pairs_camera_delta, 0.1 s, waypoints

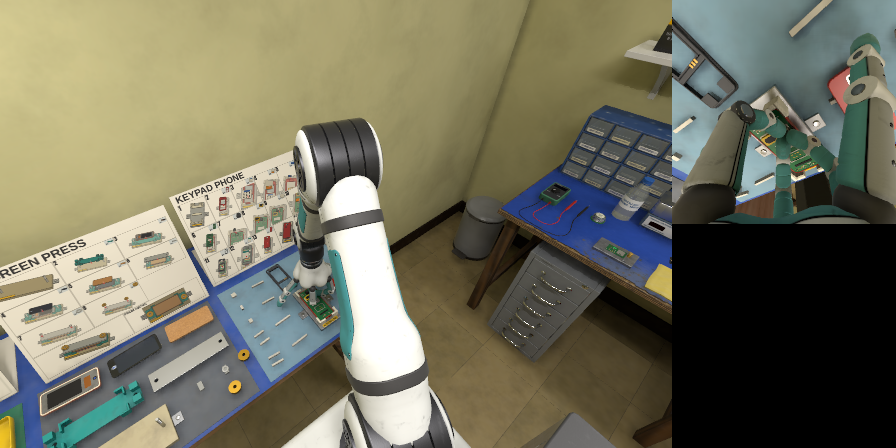R -66 208 983, 0 73 68, 62 54 -57, 5, tips 0 -10 132, 101 -33 139, 7 8 132, -7 8 132, -98 -32 141. Base. Camera 850, 0 -73 -69

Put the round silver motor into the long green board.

position x=+0 y=+1 z=+0 rotation rx=+0.0 ry=+0.1 rz=+0.1 grip=-3 thumb thumb_x=+0 thumb_y=+1 thumb_z=-1 index index_x=+0 index_y=+0 index_z=+0 middle middle_x=-2 middle_y=-1 middle_z=-1 ring ring_x=+2 ring_y=+0 ring_z=-1 little little_x=+0 little_y=+0 little_z=+0 | base forward=+0 left=+0 turn_left=+0.0
